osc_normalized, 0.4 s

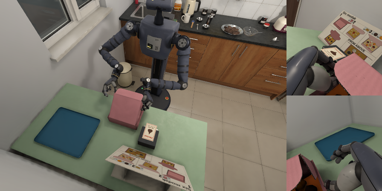R 609 -120 126, 61 55 -57, 74 -64 18, 49, tips 15 16 125, 24 80 126, 6 79 125, -10 41 61, -22 40 56. L 607 142 114, 90 -18 -39, -25 -96 -14, 0, tips 15 -37 124, 24 -54 126, 6 -51 125, -10 -43 56, -22 -42 51. Base. Camera 1063 365 970, -53 -25 -81, -45 89 2

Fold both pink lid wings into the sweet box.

[0.036, 0.080, 0.471, -0.487, 0.259, 0.408, -0.17, 0.000, 0.000, 0.000, 0.001, -0.006, -0.001, 0.000, 0.000, 0.000, 0.000, 0.002, 0.015, -0.004, 0.000, 0.006, 0.000, 0.000, 0.000, 0.000, 0.000, 0.000, 1.00, 0.000, 0.000, 0.000, -0.001, 0.006, -0.004, 0.001, 0.013, -0.009, 0.000, 0.000, 0.000, 0.000, 0.000, 0.000, 0.000, 0.000, 0.000]
